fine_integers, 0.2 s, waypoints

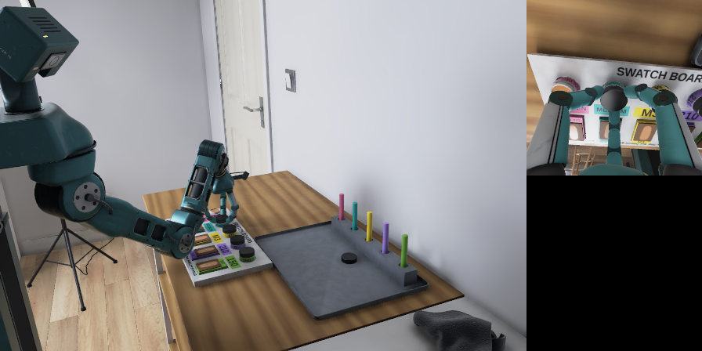R 464 329 45, 0 0 -100, -40 -92 0, 35, tips 0 -26 152, 22 13 151, -23 13 152. Base. Camera 170 -941 618, 31 89 -32, 94 -34 -6
46450,32905,4501,-30747,6438,-15,3546,0,-2593,15164,2198,1269,15140,-2319,1339,15152,0,0,0

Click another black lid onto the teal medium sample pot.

46449,32902,3476,-30762,6444,-2,2032,0,-548,14218,-345,-177,13702,318,-204,13719,5,0,0
